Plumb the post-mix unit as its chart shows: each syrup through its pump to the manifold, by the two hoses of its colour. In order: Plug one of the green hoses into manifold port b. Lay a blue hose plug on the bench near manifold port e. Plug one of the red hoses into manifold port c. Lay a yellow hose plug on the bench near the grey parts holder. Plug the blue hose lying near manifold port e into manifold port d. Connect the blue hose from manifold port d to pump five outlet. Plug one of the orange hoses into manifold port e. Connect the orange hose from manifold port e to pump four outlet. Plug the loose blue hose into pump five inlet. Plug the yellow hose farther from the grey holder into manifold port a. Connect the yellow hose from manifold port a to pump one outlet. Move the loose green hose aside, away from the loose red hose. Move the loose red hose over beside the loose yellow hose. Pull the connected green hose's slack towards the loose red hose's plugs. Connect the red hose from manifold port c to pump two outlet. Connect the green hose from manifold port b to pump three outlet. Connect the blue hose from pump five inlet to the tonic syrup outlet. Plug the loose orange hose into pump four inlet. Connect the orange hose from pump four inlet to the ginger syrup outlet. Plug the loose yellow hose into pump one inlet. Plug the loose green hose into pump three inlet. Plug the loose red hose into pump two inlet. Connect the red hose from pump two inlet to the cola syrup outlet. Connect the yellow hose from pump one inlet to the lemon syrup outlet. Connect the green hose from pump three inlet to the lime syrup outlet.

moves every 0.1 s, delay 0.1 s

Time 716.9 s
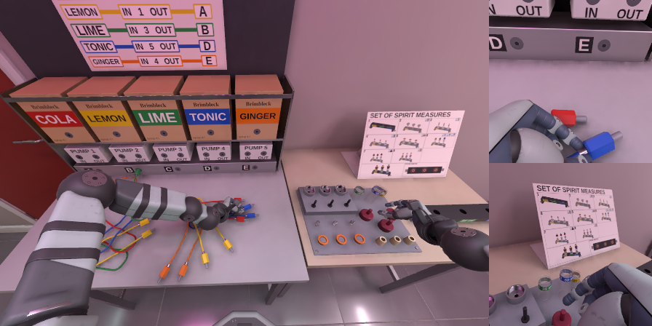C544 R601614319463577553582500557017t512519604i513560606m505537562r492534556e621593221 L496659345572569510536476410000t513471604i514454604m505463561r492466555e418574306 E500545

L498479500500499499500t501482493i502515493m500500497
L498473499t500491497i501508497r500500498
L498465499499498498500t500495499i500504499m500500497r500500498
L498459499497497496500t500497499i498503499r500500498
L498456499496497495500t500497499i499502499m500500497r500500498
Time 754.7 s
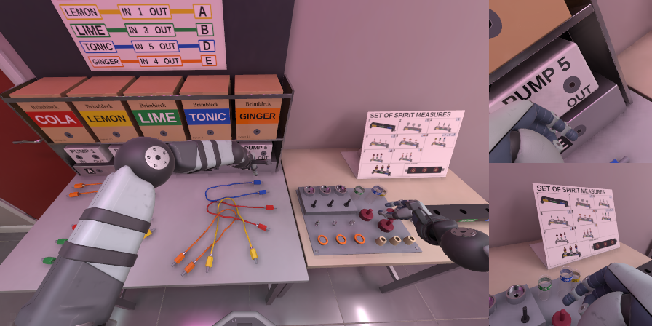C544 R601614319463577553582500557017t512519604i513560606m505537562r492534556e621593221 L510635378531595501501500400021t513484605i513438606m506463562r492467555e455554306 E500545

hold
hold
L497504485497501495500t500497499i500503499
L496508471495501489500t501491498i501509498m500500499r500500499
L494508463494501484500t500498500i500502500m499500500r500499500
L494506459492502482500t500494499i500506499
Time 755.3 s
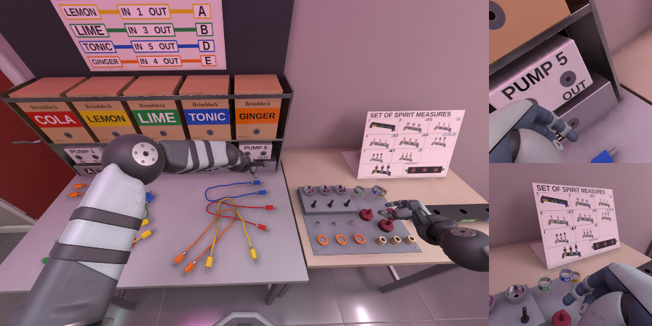C544 R601614319463577553582500557017t512519604i513560606m505537562r492534556e620593221 L509637372538593497501496400016t513481604i513441605m506463562r492467555e449552306 E500545

L496505458491502481500t499502501i499497501m500500501r500500501
L496507459491501481500
L496514462491500481500
L497521467491499483500t500502500i500499500
L497523478494499488500
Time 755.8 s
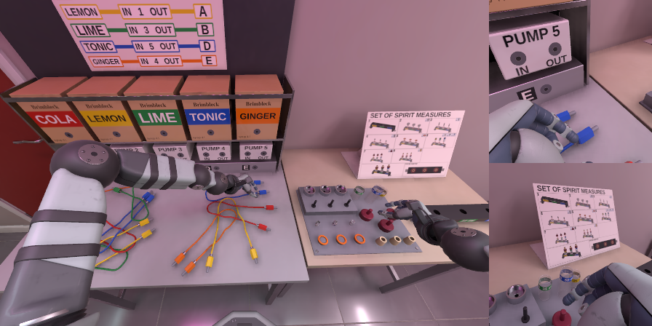C544 R601614319463577553582500557017t512519604i513560606m505537562r492534556e621593221 L509640352564575484496483402015t512480605i513441606m505464563r492466556e427557306 E500545

L498520488497500493500
L499511494
L499503498
hold
hold
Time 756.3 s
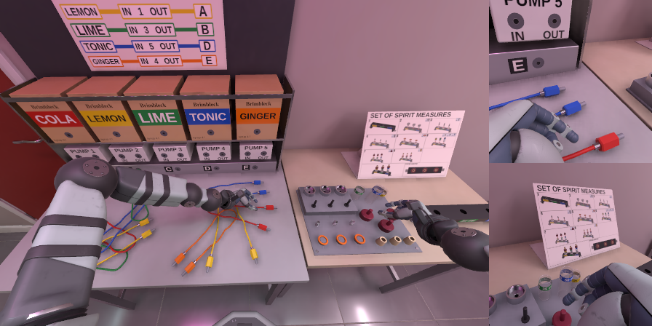C544 R601614319463577553582500557017t512519604i513560606m505537562r492534556e621593221 L508649344575563479493476403016t512481604i513441605m505463563r492466556e423566307 E500545

L507501501500499501500e509503503
L517502503500499503500e517503505
L525504505500499505500
L527506505500498505500
L519510503500498504500
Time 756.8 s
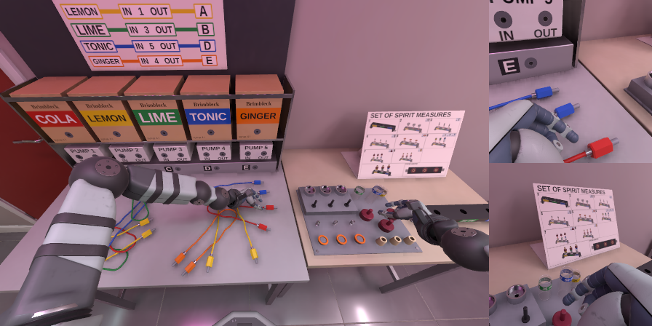C544 R601614319464577553582500557017t512519604i513560606m505537562r492534556e621593221 L515650346572566480495475403016t512481604i513441605m505463563r492466556e430567308 E500545

L509513501
L502514500
L499513499
L498510499
L499507499
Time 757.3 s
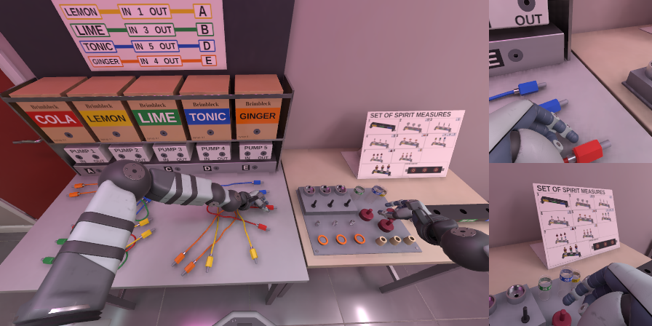C544 R601614319464577553582500557017t512519604i513560606m505537562r492534556e621593221 L520657347570569481498475403016t512481604i513441605m505463563r492466556e437572310 E500545

hold
hold
Li499497500
hold
Lt500498500i499499501
Lt500495500i499503501
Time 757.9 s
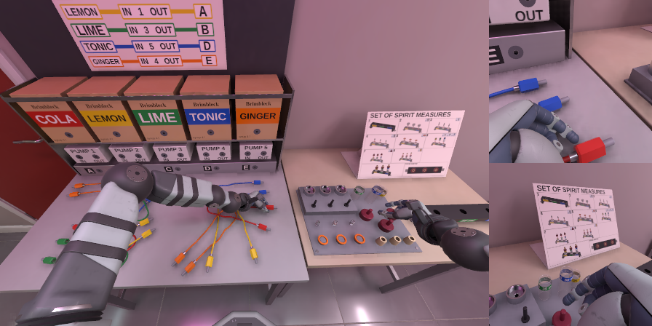C544 R601614319463577553582500557017t512519604i513560606m505537562r492534556e621593222 L520658347571569482498476403015t512481604i513442605m505463563r492466556e437573310 E500545

Lt500495500
Lt500495500i500505500
L499503497t500496500i500505500
Lt500499500i500501500
Lt501487496i501511496m500500498r500500498
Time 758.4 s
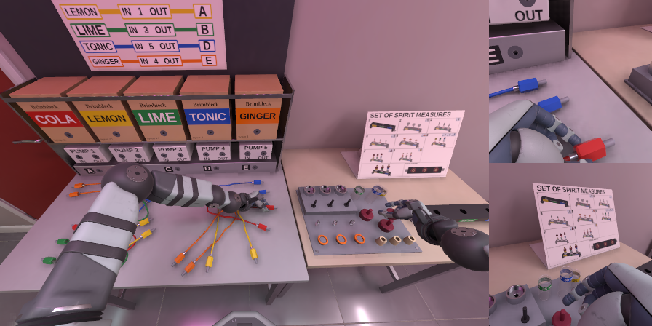C544 R601614319463577553582500557017t512519604i513560606m505537562r492534556e621593221 L520658347571568482498476403008t512477605i513448606m505463563r492466556e437573310 E500545

Lt503475490i504522490m500500497
L499501497t504468484i506529484r500500497
L499495498t504469485m500500497
L498488499t504469485i506529484r500500498
L498479500500499499500t503473488i505527487m500500497r500500498
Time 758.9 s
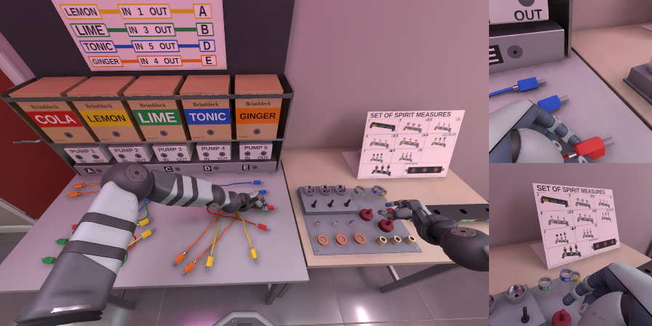C544 R601614319463577553582500557017t512519604i513560606m505537562r492534556e621593221 L520657347570569481498475403005t513474604i513449605m506463559r492466553e437572310 E500545

L498473500499498498500t502480492i504520492r500500498
L498465499497497496500t502486495i502513495m500500497r500500498
L498459499496496495500r500500498
L496456498495494493500m500500498r500500498
L492457497494494493500t502486496m500500498r500499498
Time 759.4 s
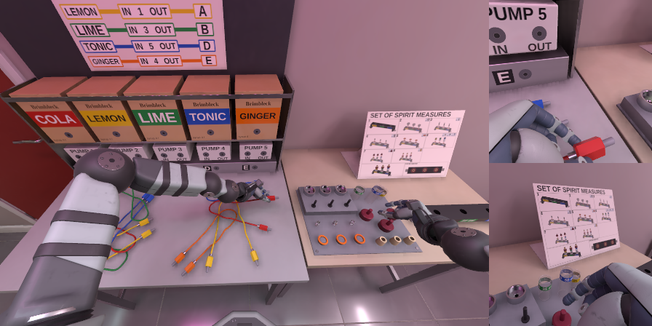C544 R601614319463577553582500557017t512519604i513560606m505537562r492534556e621593221 L520640347575563482502471404006t512474604i513449605m506463555r492466550e433562308 E500545

L488458496494493492500
L485459495494492491500
L482461494494492491500m500499499r500499499
L481461494494492491500e472488485
L481461494494492491500
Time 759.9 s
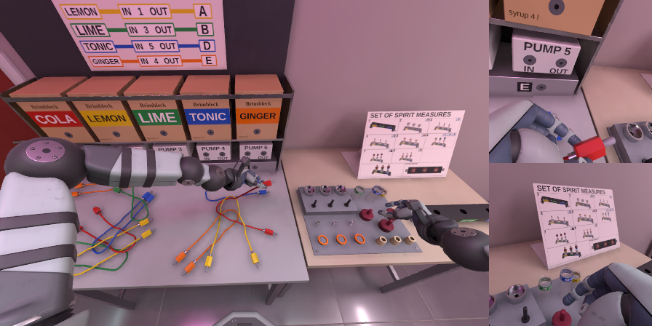C544 R601614319463577553582500557017t512519604i513560606m505537562r492534556e621593221 L513617345586549488510459409006t512475604i513449605m506463553r492465548e420551302 E500545

L481461494494491491500
L481461494495491491500
L481461494495491491500
L481460494495491491500
L482460493495490491500
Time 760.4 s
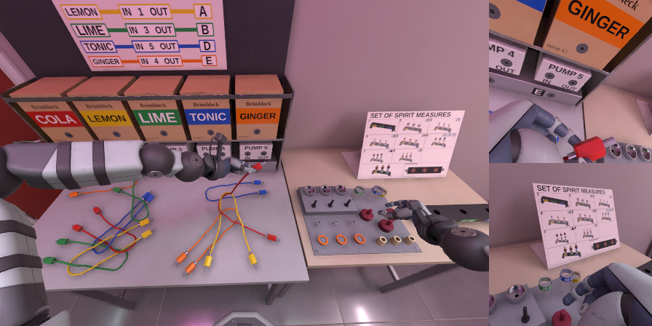C544 R601614319463577553582500557017t512519604i513560606m505537562r492534556e621593221 L505598344594534498517449416006t512475604i513449605m506462553r492464547e406544292 E500545

L482461493495490491500
L482461493495490491500t504485495i502513496r500499499
L481461493495490491500
L481461493495489491500
L482461493496489491500e488495480
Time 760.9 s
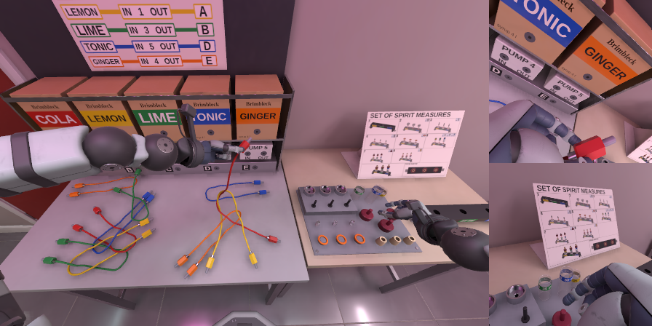C544 R601614320463577553582500557017t512519604i513560606m505537562r492534556e621593221 L494575341597517515523437426006t512474604i513448605m506462553r492464546e396538280 E500545

L482461493496489491500
L482461494496489491500
L482460493496489492500
L483460493496489492500t503484495i502516494
L483460493496488491500t503481493i503519492
